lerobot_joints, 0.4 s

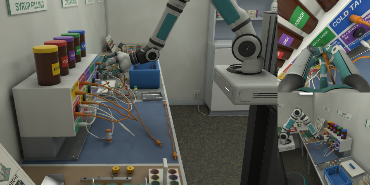R joints 17 28 125 -25 -48 -159, 702 -112 1047, 96 4 -28, -28 15 -95, 8, tips 0 -10 145, 11 -3 146, 8 10 146, -9 11 146, -11 -4 146. Torso joints 697. Base. Camera 496 1192 1375, 2 -94 -33, -100 -2 -2
{"j1.pos": 16.9, "j2.pos": 27.5, "j3.pos": 125.0, "j4.pos": -25.1, "j5.pos": -48.2, "j6.pos": -158.7, "grip.pos": 5, "thumb_x.pos": 0.0, "thumb_y.pos": -9.8, "thumb_z.pos": 145.2, "index_x.pos": 10.5, "index_y.pos": -3.1, "index_z.pos": 145.8, "middle_x.pos": 7.8, "middle_y.pos": 10.0, "middle_z.pos": 146.1, "ring_x.pos": -8.6, "ring_y.pos": 10.7, "ring_z.pos": 146.1, "little_x.pos": -11.4, "little_y.pos": -3.9, "little_z.pos": 145.7, "t1.pos": 697.1, "forward.pos": 0.0, "left.pos": 0.0, "turn_left.pos": 0.0}

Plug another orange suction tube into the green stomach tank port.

{"j1.pos": 16.8, "j2.pos": 27.7, "j3.pos": 124.6, "j4.pos": -25.0, "j5.pos": -47.9, "j6.pos": -158.6, "grip.pos": 15, "thumb_x.pos": 0.0, "thumb_y.pos": 13.7, "thumb_z.pos": 127.9, "index_x.pos": -18.6, "index_y.pos": 8.5, "index_z.pos": 120.8, "middle_x.pos": -16.2, "middle_y.pos": -18.0, "middle_z.pos": 115.1, "ring_x.pos": 13.0, "ring_y.pos": -17.8, "ring_z.pos": 118.5, "little_x.pos": 18.6, "little_y.pos": 6.1, "little_z.pos": 120.7, "t1.pos": 697.1, "forward.pos": 0.0, "left.pos": 0.0, "turn_left.pos": 0.0}
